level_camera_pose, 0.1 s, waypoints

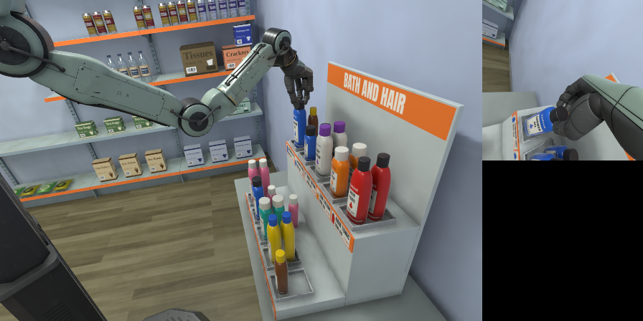R 186 315 939, 12 99 -7, 60 -2 80, 30, tips 19 30 149, 31 80 150, 8 79 150, -13 52 67. Base. Camera 748, -6 50 86, 99 12 0
R546579485512599493560498580030t500500500i500500500m500500500r500500500 B500500500

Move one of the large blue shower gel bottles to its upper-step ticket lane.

R547577485511599492560500580032t501499500i500502500m500502500
